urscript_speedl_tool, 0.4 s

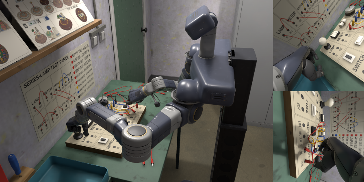R -54 780 1216, -19 77 61, -95 0 -30, 10, tips 17 29 107, 18 65 108, 7 44 74, -10 40 66, -22 39 60. L -292 714 864, 0 100 0, 73 0 -68, 10, tips 18 -29 106, 18 -65 108, 6 -43 74, -10 -41 66, -22 -39 59. Base. Camera 874, -2 50 87, 100 5 0

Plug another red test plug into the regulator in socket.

speedl(in_tool([0.031, 0.002, 0.033, 0.00, 0.00, 0.00]), a=5) # right
rq_move(228) # right
set_thumb([0.000, 0.000, 0.000]) # right
set_index([0.000, 0.000, 0.000]) # right
set_middle([0.000, 0.000, 0.000]) # right
set_ring([0.000, 0.000, 0.000]) # right
set_little([0.000, 0.000, 0.000]) # right
speedl(in_tool([0.000, 0.000, 0.000, 0.00, 0.00, 0.00]), a=5) # left
rq_move(229) # left
set_thumb([0.000, 0.000, 0.000]) # left
set_index([0.000, 0.000, 0.000]) # left
set_middle([0.000, 0.000, 0.000]) # left
set_ring([0.000, 0.000, 0.000]) # left
set_little([0.000, 0.000, 0.000]) # left
set_base([0.000, 0.000, 0.000])
